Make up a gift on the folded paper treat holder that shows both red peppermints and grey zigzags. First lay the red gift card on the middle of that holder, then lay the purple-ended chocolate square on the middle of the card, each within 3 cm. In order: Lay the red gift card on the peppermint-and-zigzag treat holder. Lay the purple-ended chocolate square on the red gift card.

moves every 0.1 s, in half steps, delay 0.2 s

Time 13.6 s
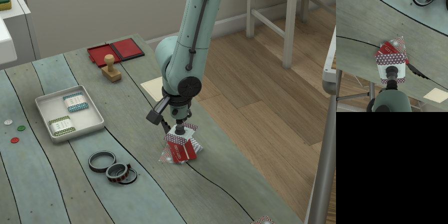C537 R494705500500600500406500534000e532569492

R502516502
R500532502
R500538500
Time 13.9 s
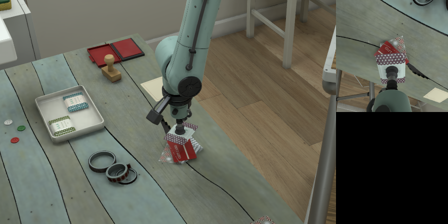C537 R494705501500600500406500534000e531569492

R502536500
R502528500
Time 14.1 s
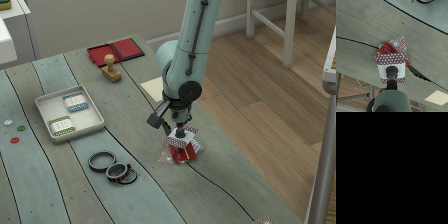C537 R494709501500600500406500534000e530573492

R502518502500500500530
R502508502
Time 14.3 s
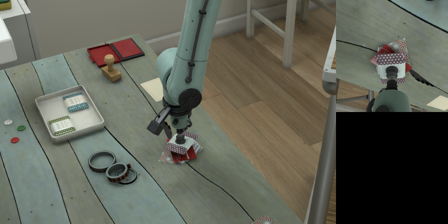C537 R494713501500600500406500534000e528576491

hold
hold
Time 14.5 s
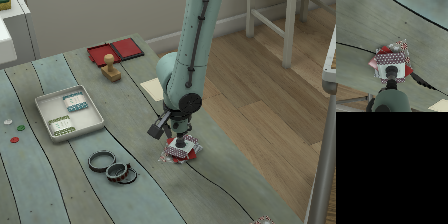C537 R494715501500600500406500534000e527578491

R502498500
hold
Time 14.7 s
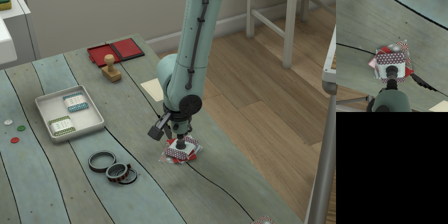C537 R494716501500600500406500534040e527579491

hold
hold
hold
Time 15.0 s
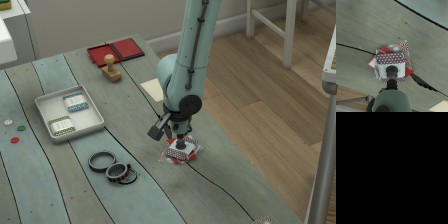C537 R494716501500600500406500534040e527579491

hold
R502478502
R502456502
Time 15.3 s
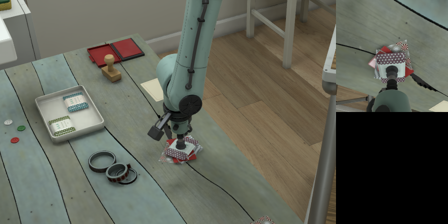C537 R494716501500600500406500534040e527579491

R502434500e524450499
R502422500
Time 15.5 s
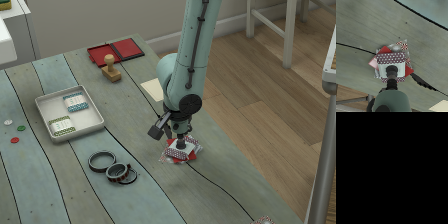C537 R494714501500600500406500534040e528577491

R502420502
R502424502
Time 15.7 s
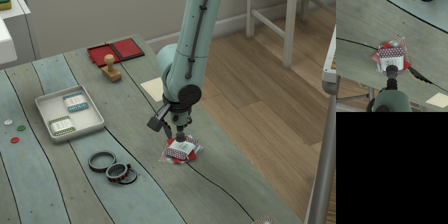C537 R494708501500600500406500534040e530572491

R502436500
R502450500
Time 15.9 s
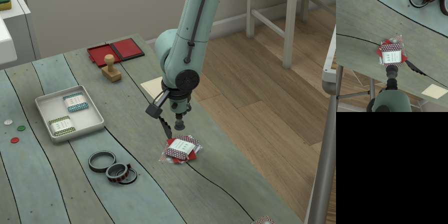C537 R494699501500600500406500534040e534565492

R502472502
hold
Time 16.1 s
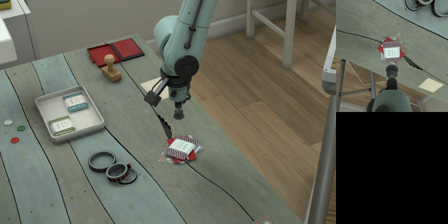C537 R494692501500600500406500534040e538559492

hold
hold
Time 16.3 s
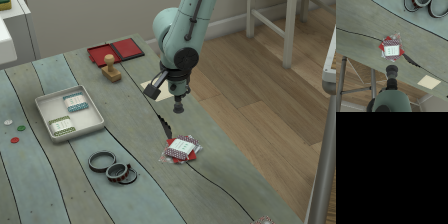C537 R494688501500600500406500534040e539557493

hold
hold
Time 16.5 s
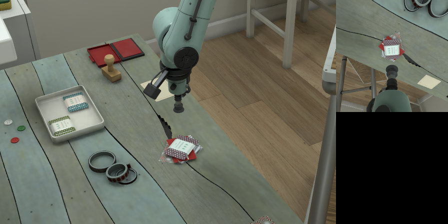C537 R494689501500600500406500534040e539557493

hold
hold
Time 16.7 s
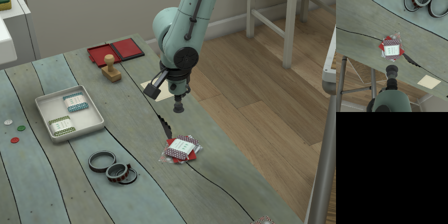C537 R494689501500600500406500534040e539557493

hold
hold
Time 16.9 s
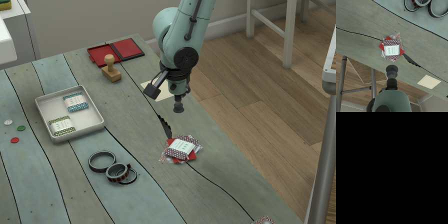C537 R494689501500600500406500534040e539557493

hold
hold
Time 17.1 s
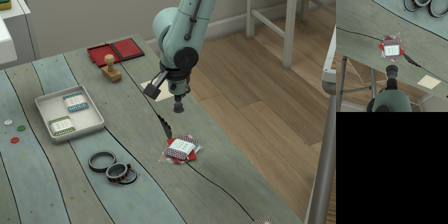C537 R494689501500600500406500534040e539557493

done
